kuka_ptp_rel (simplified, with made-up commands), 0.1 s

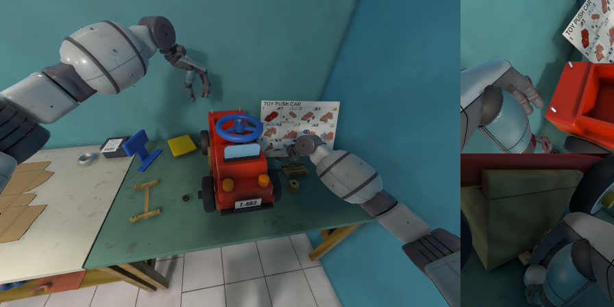R joints 52 48 -26 100 72 -66 -7, 704 -271 823, -14 20 -97, 82 57 0, 29, tips 21 33 153, 34 82 154, 9 82 154. L joints 115 26 -71 72 83 -70 1, 906 24 1159, -1 0 -100, -72 70 0, 48, tips 21 -24 153, 34 -92 155, 9 -92 155. Torso joints 451. Base. Head -9 41. Camera 213 -12 1415, 74 -11 -66, -15 -99 0

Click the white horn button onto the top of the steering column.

R: GRIP(14.6)
L: GRIP(48.2)
